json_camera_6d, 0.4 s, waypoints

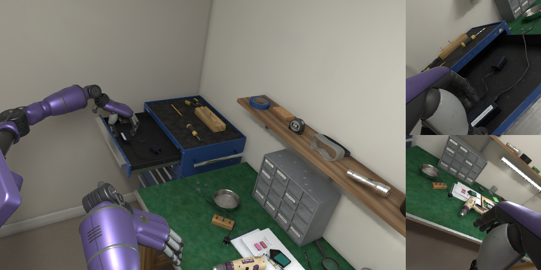R -203 429 1211, -14 84 53, 96 -1 27, 168, tips 26 -18 216, 37 182 218, 7 183 219, -22 184 213, -49 181 180. L -500 -13 2131, -3 83 56, -95 16 -28, 68, tips 26 -34 218, 42 -129 220, 11 -129 220, -17 -70 115, -37 -68 104. Camera 1290, 14 -83 -53
{"right": {"position": [-0.203, 0.429, 1.211], "rotation": [-0.234, -0.550, 0.802, 0.962, -0.008, 0.274], "gripper": 0.168, "thumb": [0.026, -0.018, 0.216], "index": [0.037, 0.182, 0.218], "middle": [0.007, 0.183, 0.219], "ring": [-0.022, 0.184, 0.213], "little": [-0.049, 0.181, 0.180]}, "left": {"position": [-0.500, -0.013, 2.131], "rotation": [0.315, 0.540, -0.780, -0.949, 0.155, -0.276], "gripper": 0.068, "thumb": [0.026, -0.034, 0.218], "index": [0.042, -0.129, 0.220], "middle": [0.011, -0.129, 0.220], "ring": [-0.017, -0.070, 0.115], "little": [-0.037, -0.068, 0.104]}}

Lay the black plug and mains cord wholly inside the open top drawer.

{"right": {"position": [-0.204, 0.428, 1.210], "rotation": [-0.234, -0.551, 0.801, 0.962, -0.010, 0.273], "gripper": 0.168, "thumb": [0.026, -0.018, 0.216], "index": [0.037, 0.182, 0.218], "middle": [0.007, 0.183, 0.219], "ring": [-0.022, 0.184, 0.213], "little": [-0.049, 0.181, 0.180]}, "left": {"position": [-0.496, -0.044, 2.110], "rotation": [0.311, 0.541, -0.781, -0.950, 0.143, -0.279], "gripper": 0.069, "thumb": [0.026, -0.035, 0.218], "index": [0.041, -0.129, 0.220], "middle": [0.011, -0.129, 0.220], "ring": [-0.017, -0.070, 0.115], "little": [-0.037, -0.068, 0.104]}}
